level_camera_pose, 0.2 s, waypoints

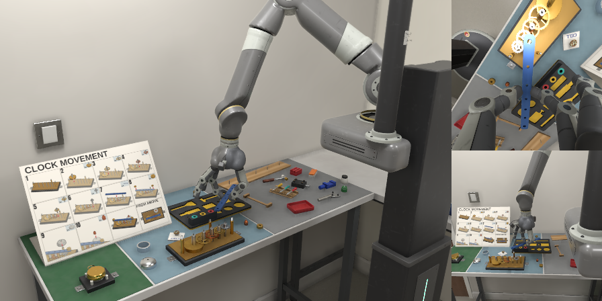R 2 611 1279, -5 100 1, -95 -5 30, 12, tips 0 -19 175, 30 96 176, 0 16 177, -30 94 176. Camera 1599, 0 34 94, 100 0 0
R501653570495600501405495530012t500500500i500500500m500500500r500500500

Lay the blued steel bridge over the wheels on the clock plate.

R496653563495600503411494544000t500517493m500473487
